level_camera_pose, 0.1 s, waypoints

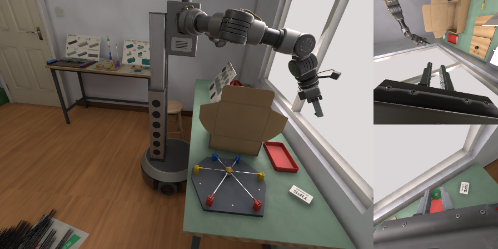R 558 315 674, 54 81 -22, -40 2 -91, 24. L 447 141 1410, 9 34 -94, 35 87 35, 20. Base. Camera 1395, 4 52 85, 100 -7 0
R639579419554581478460502409024 L612535602509534406535587535020 B500500500

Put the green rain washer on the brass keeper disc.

R630587401555580475456501410000 L612535602509534407535587535020
